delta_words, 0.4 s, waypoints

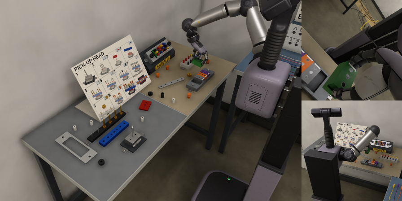R 264 814 1286, -8 99 6, 80 10 -60, 47, tips 13 9 105, 20 69 105, 6 68 105, -8 36 47. Base. Camera 1833, 0 65 76, 100 0 0

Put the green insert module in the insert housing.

R down 62 close 15t501522497i499489499m500487497r500499501 B500500500
